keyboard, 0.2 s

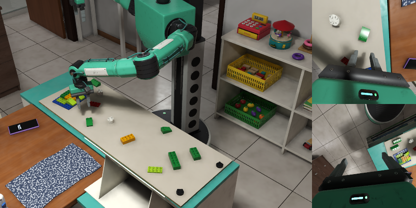R -459 900 2112, 1 100 0, 51 0 -86, 110. L -375 1130 1536, 0 100 -1, -93 0 -35, 38. Base. Camera 1224, -1 59 81, 100 1 0

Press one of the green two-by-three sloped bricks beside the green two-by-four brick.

L> d16 f14 s21 e6
